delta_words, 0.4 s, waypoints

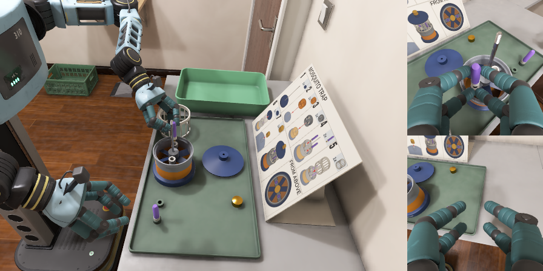R -153 491 287, 76 64 11, 15 0 -99, 25, tips 19 -20 131, 19 21 131, -19 20 131, -19 -21 131. L -78 519 593, 59 61 -53, -67 0 -74, 11, tips 19 14 131, 19 -13 131, -19 -8 129, -19 7 129. Base. Camera 673, 3 68 73, 100 -4 0

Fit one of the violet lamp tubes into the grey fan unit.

R right 0 open 1t500500500i500500500m500500500r500500500 L down 2 tipaway 0 close 11t500496499i500506498m500501500r500499500 B500500500
